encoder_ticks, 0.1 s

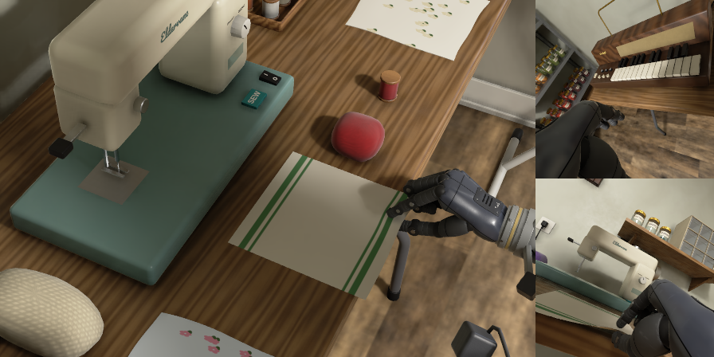R joints 93 2 27 58 98 -79 -111, 141 -582 779, 66 -48 -57, 32 -50 80, 0, tips 15 34 125, 17 54 126, 6 44 75, -10 40 66, -22 39 60. L joints -70 36 26 99 -40 -98 27, 420 -82 984, 0 0 -100, -100 0 0, 96, tips 15 12 123, 21 -106 124, 4 -106 125, -13 -107 122, -28 -104 102. Torso joints 618. Camera 606 113 1680, -25 -65 -72, -94 33 3
3103,2066,2358,2712,3161,1152,784,0,15,34,125,17,54,126,6,44,75,-10,40,66,-22,39,60,1249,2453,2341,3173,1590,931,2356,96,15,12,123,21,-106,124,4,-106,125,-13,-107,122,-28,-104,102,618

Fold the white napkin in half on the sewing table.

3104,2065,2359,2713,3161,1149,784,0,15,40,124,17,48,124,6,44,75,-10,40,67,-21,39,60,1249,2453,2341,3173,1590,931,2356,96,15,12,123,21,-106,124,4,-106,125,-13,-107,122,-28,-104,102,618
